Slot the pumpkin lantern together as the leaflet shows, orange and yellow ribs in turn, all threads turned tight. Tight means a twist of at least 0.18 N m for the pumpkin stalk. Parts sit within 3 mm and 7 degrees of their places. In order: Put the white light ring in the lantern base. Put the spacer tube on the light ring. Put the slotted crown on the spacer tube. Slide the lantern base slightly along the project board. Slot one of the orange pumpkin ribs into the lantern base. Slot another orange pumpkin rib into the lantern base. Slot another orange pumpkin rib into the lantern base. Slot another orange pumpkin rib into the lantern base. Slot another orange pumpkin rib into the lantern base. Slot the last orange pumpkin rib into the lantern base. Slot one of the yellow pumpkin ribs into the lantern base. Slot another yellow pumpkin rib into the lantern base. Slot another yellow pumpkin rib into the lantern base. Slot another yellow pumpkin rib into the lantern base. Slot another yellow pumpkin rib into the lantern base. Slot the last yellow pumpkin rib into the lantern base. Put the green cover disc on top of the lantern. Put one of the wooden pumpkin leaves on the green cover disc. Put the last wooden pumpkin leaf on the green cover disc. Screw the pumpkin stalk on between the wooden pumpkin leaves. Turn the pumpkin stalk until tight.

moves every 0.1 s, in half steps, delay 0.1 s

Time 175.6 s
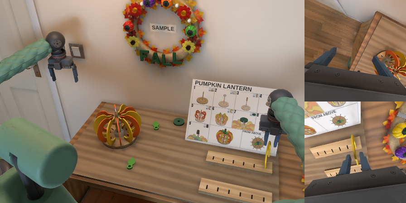C535 R611719477500600500595500468026e595652351 L381693582500600500598500482110e279679519

R499510498500500500474
hold
hold
hold
hold
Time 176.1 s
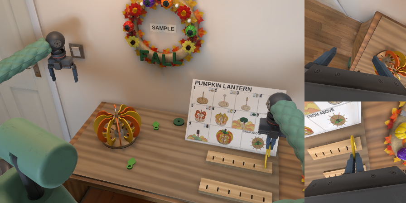C535 R611722477500600500595500468004e595653351 L381693582500600500598500482110e279679519

hold
R500494497
R500472497
R494448499
R469434509500494500500e490474523
R439434523500486500500e487466536
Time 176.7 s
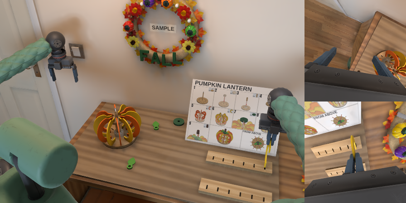C535 R610715477500600500595500469004e595652351 L381693582500600500598500482110e279679519

R410442538500482500500e486466550
R394456546500482500500e485470558
R385462548500482500500e482472565
R388464545501484502500e481472566
R388466545501484502500e479474570
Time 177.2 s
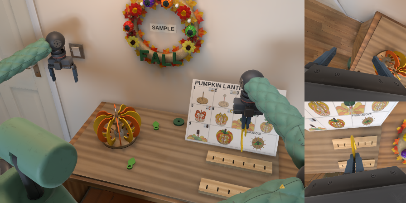C535 R583702489501600500599499485004e591642360 L381693582500600500598500482110e279679519

R384468546501482502500e474472577
R382470547500480500500e472474581
R383470549500478500500e469476583
R383474549500478503500e466478586
R383476549501478502500e463480588
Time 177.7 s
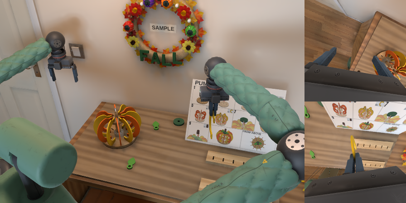C535 R552694503500600500600500503004e584633377 L381693582500600500598500482110e279679519

R386478546500476500500e461484587
R385478548500476500500e457486590
R385478548501476502500e452486591
R382474547501476502500e448486592
R383476549501478502500e443490593
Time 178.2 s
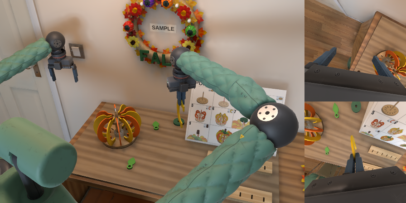C535 R520689516500600499597500525004e572627398 L381693582500600500598500482110e279679519

R383476549501478502500e436492594
R385478548500478500500e435496592
R385478548502478499500e431498593
R385480548501478502500e427502591
R383482549501476502500e421506590
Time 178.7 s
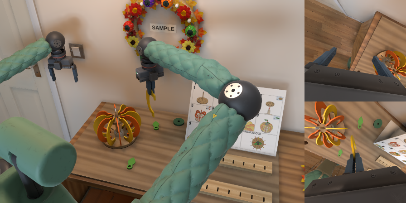C535 R488683531500600499589500545004e556622420 L381693582500600500598500482110e279678519

R385486548501478502500e417508588
R385488548502480499500e413510587
R385492545502482499500e410514583
R387496541501484502500e410518579
R399500534501486502500e416520568
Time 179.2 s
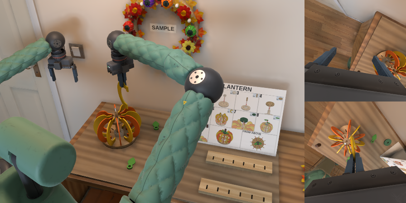C535 R456681544500600499579500561004e534622440 L381693582500600500598500482110e279678519

R414500527501490502500e426520558
R436500520e441518544
R456500512501498502500e454516536
R475500504e470516526
hold
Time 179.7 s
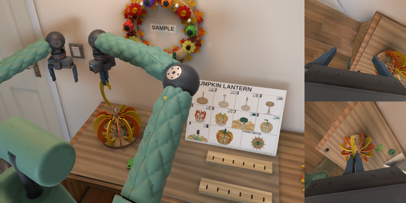C535 R437682551500600500575501566004e518624451 L381693582500600500598500482110e279678519

hold
hold
hold
hold
hold
hold
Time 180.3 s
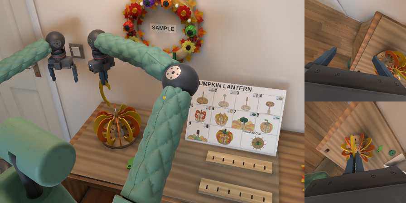C535 R437682551499600500575501566004e517624451 L381693582500600500598500482110e279678519

R500524497
R500554497
R502580499e498542527
R500594497e500546528
R499600496e499552531
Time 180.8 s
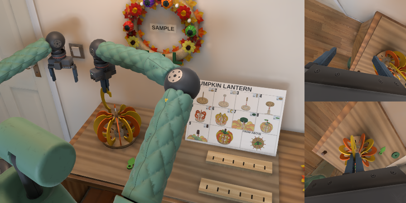C535 R437695551499600500575501566004e519628453 L381693582500600500598500482110e279678519

R500594497e499552531
R499580496e497548528
R501560494502500499500
R502530496
R502504499
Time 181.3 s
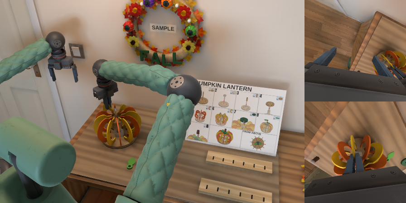C535 R437717551500600500575500566004e521638458 L381693582500600500598500482110e279678519

R500496497
hold
R500500497
R500510497
R500520497
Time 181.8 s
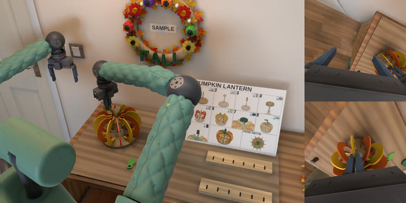C535 R437718551500600500575500566004e521638458 L381693582500600500598500482110e279678519

R502514496
hold
hold
hold
hold
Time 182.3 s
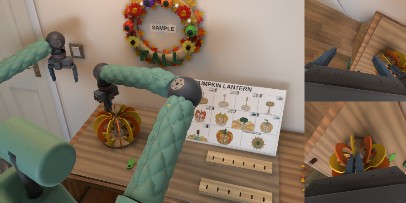C535 R437721551500600500575500566004e522640459 L381693582500600500598500482110e279678519

R500496497
R500498497
R500502497
R500502497500500500513
R500500497
hold
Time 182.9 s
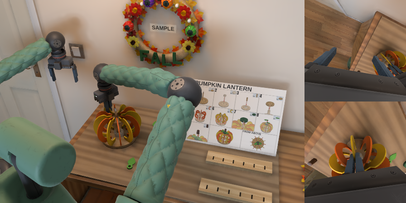C535 R437722551500600500575500566004e522640459 L381693582500600500598500482110e279678519

hold
R500482497500498500500
R500456497e487492503
R519436498499486498500e493488498
R548426503496464495500e506496495
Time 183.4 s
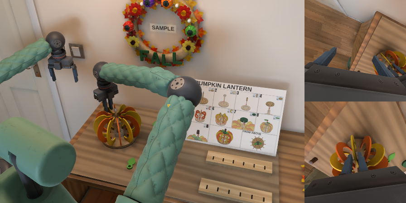C535 R437718551500600500575500567017e521638458 L381693582500600500598500482110e279678519

R582438507494448492540e521510494
R613464510494438489540e535522493
R630498512494434489540e545532490
R633526510497436490540e551540490
R626550508497438490536e551548490
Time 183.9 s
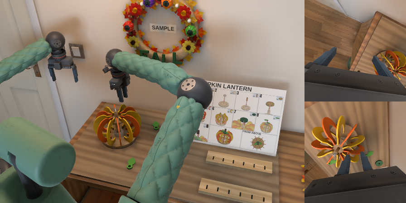C535 R460707554508600497536500593042e531639453 L381693582500600500598500482110e279678520

R617560507499442488500e547548491
R617564510501440489500e548552490
R616564511501440489500e550554486
R614566512504438489500e549554484
R610568513504436489500e549552479
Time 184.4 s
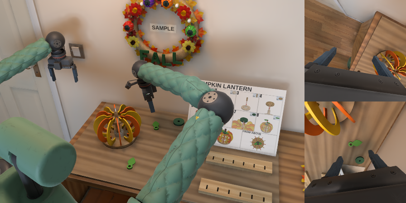C535 R493723557518598503480500598078e548649446 L381693582500600500598500482110e279679519

R601562512505442491500e545554482
R587554510505454491500e536548484
R569542507505468493500e525542490
R552530505503480498500e516536498
R532518502502490499500
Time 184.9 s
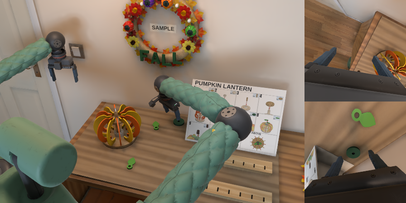C535 R519740561521596517437500578078e560660439 L381693582500600500598500482110e279679519

R513508500
hold
hold
hold
R502496496
hold
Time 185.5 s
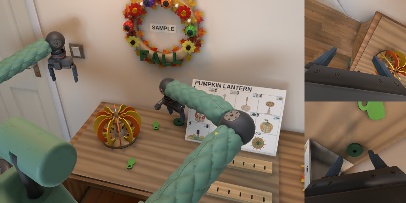C535 R523743562521596518434500575078e562662438 L381693582500600500598500482110e279679519

hold
hold
R504516502
R509534505
R511542504
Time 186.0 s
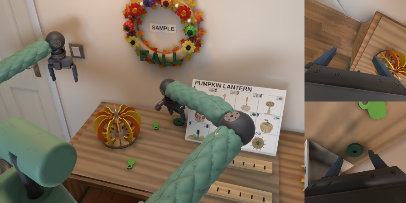C535 R524745562521596518434500575078e562663438 L381693582500600500598500482110e279679519

R510534503
R506520501
R502506499500500500460e490512513
R500498497500500500460
R500496497502500499460
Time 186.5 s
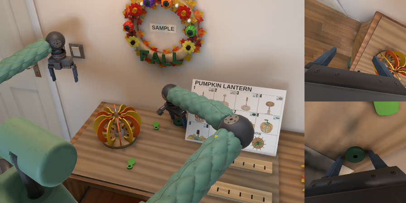C535 R525752563521596518434500575078e562667439 L381693582500600500598500482110e279679519

hold
R500498497500500500460
R500498497500500500490
R499494498500500500490
R495474497500500500490
R485452494
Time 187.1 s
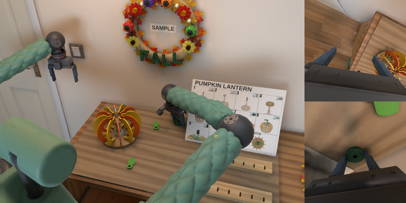C535 R525752563521596518434500575053e562667439 L381693582500600500598500482110e279679519

R460430485e483472508
R436420477e476458509
R421416474e471458512
R409418472e467460516
R405424470e464462519
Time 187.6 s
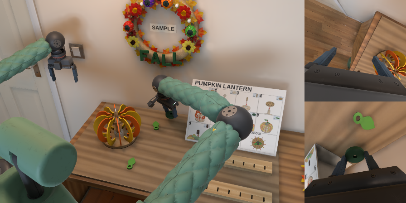C535 R513735559521596519434500575053e559656438 L381693582500600500598500482110e279679519

R404432469e462466520
R399434465e459466522
R399436465e458466521
R397438467e453468524
R397442467e450472527
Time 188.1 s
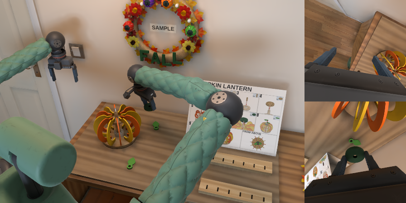C535 R485716551521596519434500575053e550643441 L381693582500600500598500482110e279678519

R397446467e447472527
R397456467e445476528
R411472471e451486528
R423484474e455494528
R439492477e461500525
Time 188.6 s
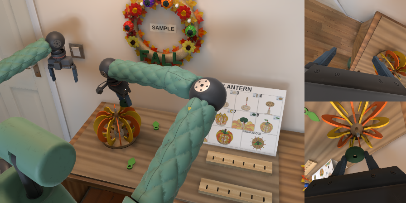C535 R458704543521596518434500575053e537633445 L381693582500600500598500482110e279678519

R456498483e472504522
R477498490e482508516
Re491510512
hold
hold
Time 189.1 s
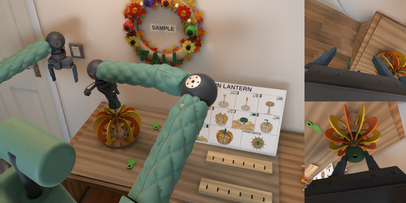C535 R448704540521596518434500575053e532632448 L381693582500600500598500482110e279678519

R500498497
hold
hold
hold
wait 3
R501510494
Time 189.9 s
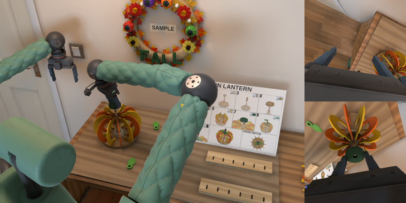C535 R448704540521596518434500575053e532632448 L381693582500600500598500482110e279678519

R501522494
R500526497
R500522497
R499514496
hold
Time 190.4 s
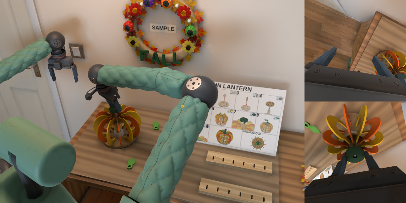C535 R448710540521596518434501575053e533634449 L381693582500600500598500482110e279678519

hold
hold
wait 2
R500512497e493512511
R500526497e494518515
R500530497e495524517
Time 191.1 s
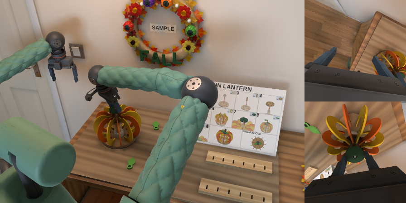C535 R448711540521596518434500575053e533635450 L381693582500600500598500482110e279678519

R500528497e495524517
R500516497e496520514
Re495512509
hold
hold
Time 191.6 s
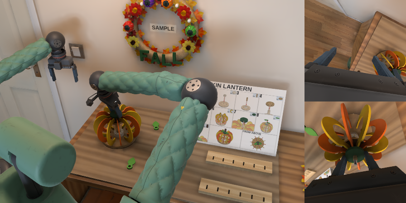C535 R448717540521596518434500575053e533637451 L381693582500600500598500482110e279678519

hold
hold
R500496497500500500515
hold
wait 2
R498484494
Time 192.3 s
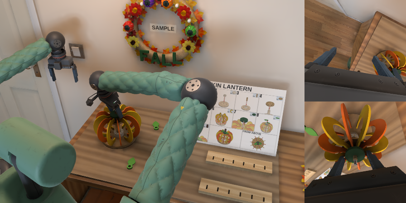C535 R448717540521596518434500575068e533637451 L381693582500600500598500482110e279679519

R494462489501504502500
R500442490500520503500
R518434496497544505500e483476498
R535442503495560507478e486480498
R549454510496566508500e493492501
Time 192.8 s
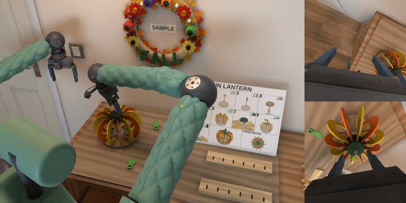C535 R449707539521597514447500585068e532632449 L381693582500600500598500482110e279678519

R557474514498566507500e501504502
R564486513499568508500e507510502
R566500512499570508500e513516500
R566512512502568509500e517522502
R566522512503568508500e520524502
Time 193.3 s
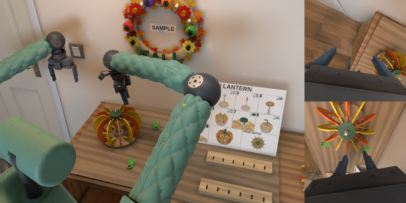C535 R464701543517598498507500600046e535630446 L381693582500600500598500482110e279678519

R563526512503566508500e520526502
R561534510503568508500e520528502
R557542511505568506500e518530504
R550546512507568505500e518532506
R543554509507568505500e516532508
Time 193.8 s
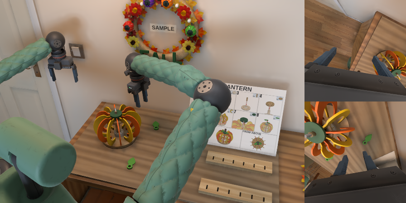C535 R481710547507600493566500575046e542634442 L381693582500600500598500482110e279679519

R537566509507566505500e513534510
R536578510508566504500e510536513
R533582510508558501500e507538515
R527578509506544501500e503542520
R521568507506530501500e500540523
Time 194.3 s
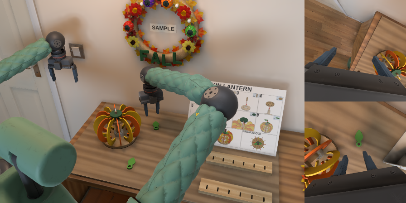C535 R491730550501600498597500523046e547641442 L381693582500600500598500482110e279679519

R515552506503518500500e498536520
R508530501503508500500e495528519
hold
R500498497
R500496497500500500500
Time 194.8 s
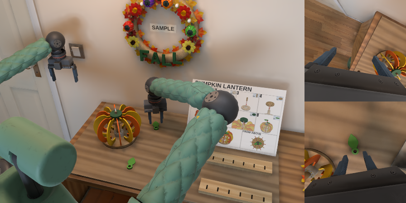C535 R495743552500600500600500507046e548645444 L381693582500600500598500482110e279678519

hold
hold
hold
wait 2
R500516497
R500536497500502500500
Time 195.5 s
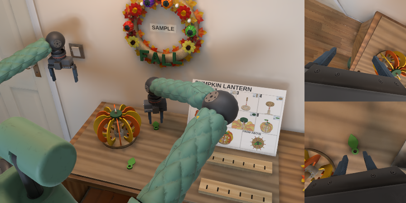C535 R495743552500600500600500507046e548645444 L381693582500600500598500482110e279678519

R500544497
R500534497e492528519
R501522494
R500506497500500500460
R500498497500500500460
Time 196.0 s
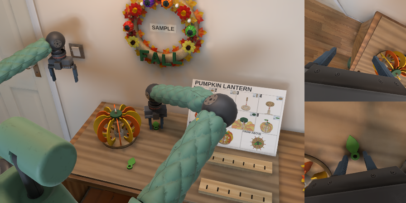C535 R495752552500600499600500506046e549650446 L381693582500600500598500482110e279678519

R500496497502500499460
R500496497503500500464
hold
hold
R500492497
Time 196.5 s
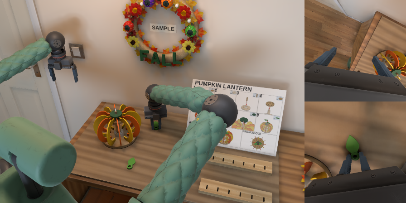C535 R495753552500600500600500506025e549650446 L381693582500600500598500482110e279678519

R498470497500498500500
R495442497500492500500
R482412494500478500500e484472500
R464390490500466500500e479464499
R444378488500456500500e474466503
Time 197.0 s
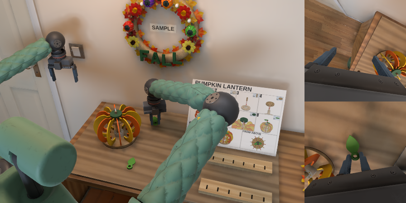C535 R493742551500600500599500514025e549645444 L381693582500600500598500483110e279679519

R434386484498450501500e473474508
R421396478500440500500e470478514
R413410474500434500500e468484518
R402424470500428500500e463492524
R401442468500432500500e462500530
